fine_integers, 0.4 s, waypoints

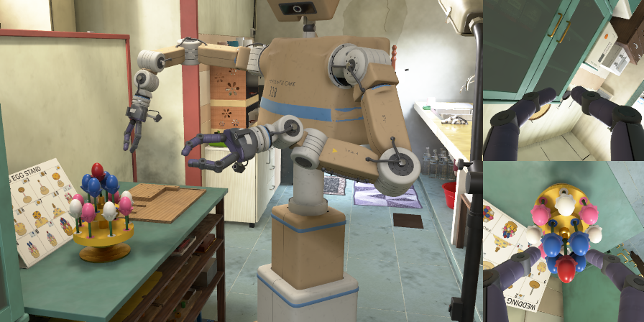R 487 -375 355, 33 10 -94, -9 99 7, 50, tips 0 -34 146, 0 33 146. L 518 328 466, 99 4 -14, -10 85 -52, 16, tips 0 16 146, 0 -16 147. Base. Camera 862 1278 691, -42 -88 -23, -90 44 -1
48663,-37496,35538,-1145,27972,1225,4982,0,-3366,14612,0,3276,14645,51788,32837,46639,-5031,16469,-3822,1569,0,1649,14622,0,-1580,14656,0,0,0

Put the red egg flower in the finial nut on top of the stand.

done
